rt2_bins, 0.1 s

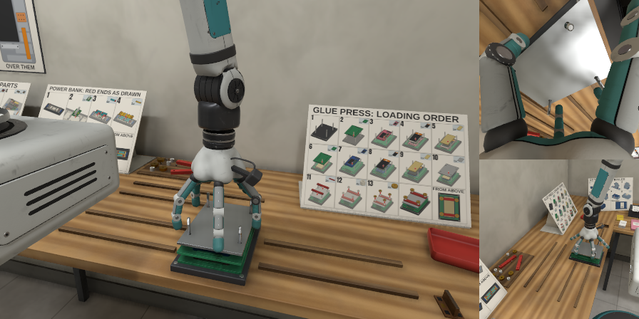R 380 -161 72, 0 0 -100, 1 100 0, 142, tips 0 -79 147, 113 -36 129, 47 64 147, -47 64 147, -112 -37 130. Base. Camera -93 -298 361, 93 19 -32, 22 -98 4

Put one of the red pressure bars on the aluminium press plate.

0 132 131 134 128 128 122 51 128 131 128 128 128 128 126 126 128 130 126 128 128 128 128 128 128 128
